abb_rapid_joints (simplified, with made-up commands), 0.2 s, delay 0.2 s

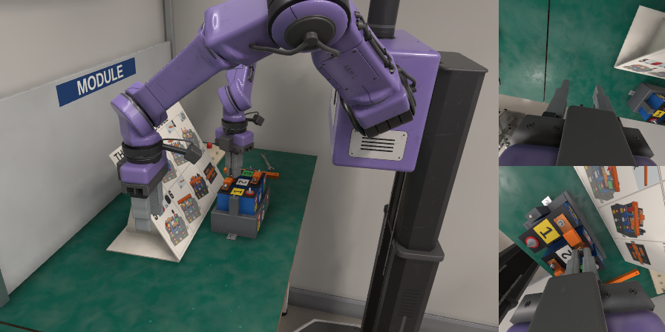R joints 125 7 44 116 -54 -50 35, 373 -29 936, 1 0 -100, 89 -45 1, 9. L joints 149 43 11 110 -39 -63 43, 466 337 1013, 0 0 -100, -3 -100 0, 46. Torso joints 821. Base. Camera 195 943 1435, 12 -89 -44, -99 -15 3
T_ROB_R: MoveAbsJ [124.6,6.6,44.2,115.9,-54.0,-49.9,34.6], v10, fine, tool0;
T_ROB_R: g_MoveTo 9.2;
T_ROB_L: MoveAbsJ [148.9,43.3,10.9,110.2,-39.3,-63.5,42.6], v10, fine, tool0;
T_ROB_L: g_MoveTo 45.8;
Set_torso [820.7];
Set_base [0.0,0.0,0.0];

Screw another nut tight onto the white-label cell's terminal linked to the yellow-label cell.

T_ROB_R: MoveAbsJ [129.5,0.4,40.5,115.6,-46.4,-43.1,60.6], v150, fine, tool0;
T_ROB_R: g_MoveTo 6.5;
T_ROB_L: MoveAbsJ [148.7,43.3,11.0,110.1,-39.2,-63.5,42.6], v10, fine, tool0;
Set_base [0.1,0.0,0.0];
